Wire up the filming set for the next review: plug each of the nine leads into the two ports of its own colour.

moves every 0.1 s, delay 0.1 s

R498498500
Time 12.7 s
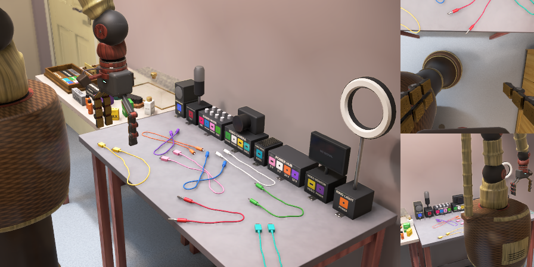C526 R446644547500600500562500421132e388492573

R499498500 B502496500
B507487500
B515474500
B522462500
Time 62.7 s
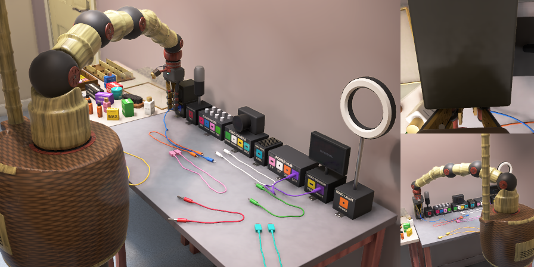C526 R468713765500600500558500418011e438601673

R513492508
hold
R510493506
R506495504501501500500
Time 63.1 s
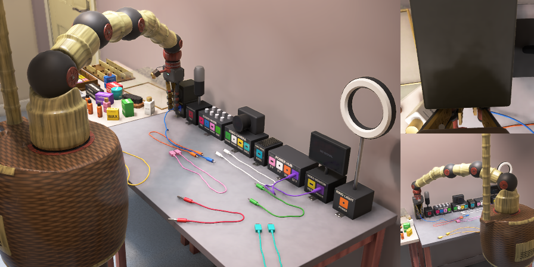C526 R468713765501600501558500419011e438602674

R502496501
R499497498500500502500
R499497497
hold
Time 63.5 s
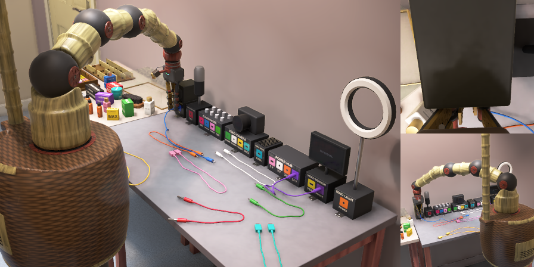C526 R468713766501600501558500418011e437600673

hold
R500497497499501502510
R500497497499501502509
R500497498
hold
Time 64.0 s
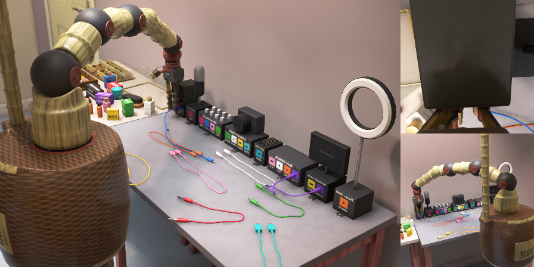C526 R468713766501600501558500418011e437599673

R500497498
R500498498500500501500
hold
hold
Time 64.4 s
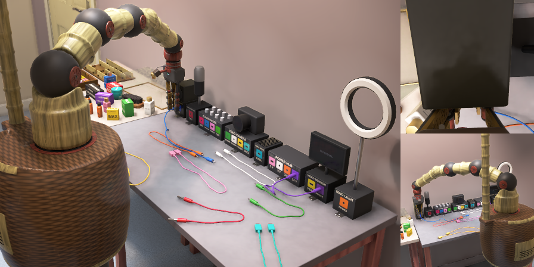C526 R468713765501600501558501418020e438599673

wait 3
R499498498
hold
R498498498
R498498497500500500480
hold
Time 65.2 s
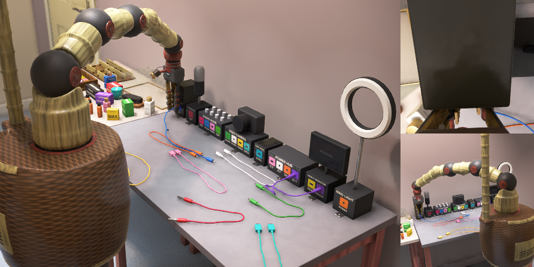C526 R468713765500600501558501418020e437599673

hold
hold
hold
hold
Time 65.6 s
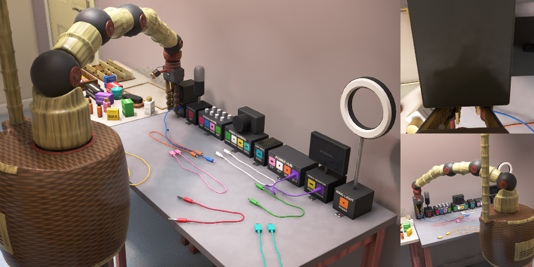C526 R468713765500600501558500418012e437599673

hold
hold
hold
hold
